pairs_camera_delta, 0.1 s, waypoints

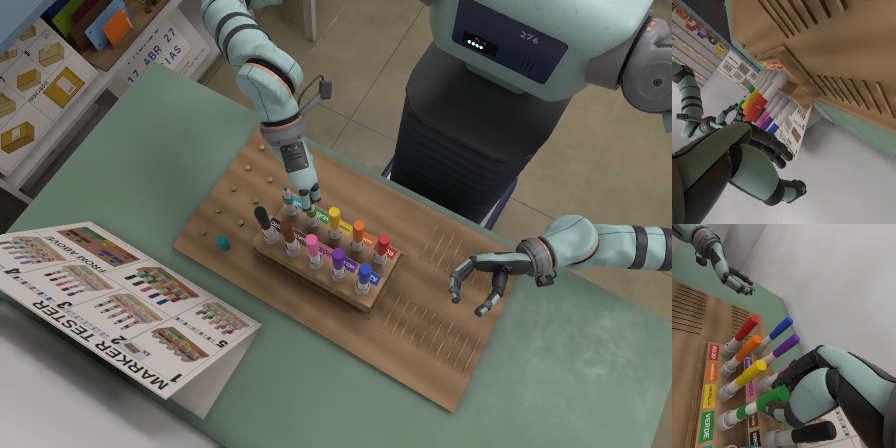R -45 -51 786, 4 37 93, 27 89 -36, 13, tips 12 24 104, 18 50 106, 3 50 105. L 214 127 773, -54 79 -29, 84 48 -26, 26, tips 13 -20 105, 18 -59 105, 4 -59 106. Base. Camera 922, -2 -34 -94

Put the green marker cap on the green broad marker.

R: position x=+1 y=+8 z=+22 rotation rx=+0.1 ry=-0.1 rz=+0.0 grip=-13 thumb thumb_x=+1 thumb_y=+6 thumb_z=-2 index index_x=-1 index_y=-4 index_z=-1 middle middle_x=+0 middle_y=-3 middle_z=-1 | L: position x=+0 y=+0 z=+0 rotation rx=+0.5 ry=-0.5 rz=+0.1 grip=+1 thumb thumb_x=+0 thumb_y=+0 thumb_z=+0 index index_x=+0 index_y=+0 index_z=+0 middle middle_x=-1 middle_y=+0 middle_z=+0
